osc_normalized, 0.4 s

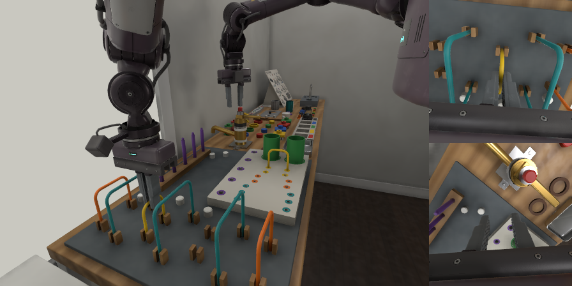R 555 -264 190, 0 0 -100, -70 -71 0, 32. L 536 227 85, 0 0 -100, 100 1 0, 5. Base. Camera 249 496 327, 44 -83 -33, -89 -45 -5

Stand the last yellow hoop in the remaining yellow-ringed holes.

[0.000, 0.000, 0.000, 0.000, 0.000, 0.000, 0.42, 0.002, -0.001, 0.106, 0.000, 0.000, 0.000, 1.00, 0.000, 0.000, 0.000]
